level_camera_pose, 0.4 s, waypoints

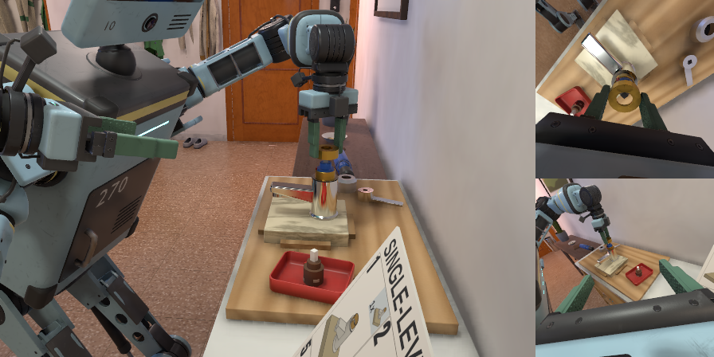R -152 146 523, 75 29 59, 62 -1 -79, 110. L 118 269 867, -1 100 0, 88 1 47, 49. Base. Camera 470, 0 36 93, 100 1 0
R462536381575529559562499421110 L529567467499600500588501547049 B500500500

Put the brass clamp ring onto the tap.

L529572467499600500588501547039
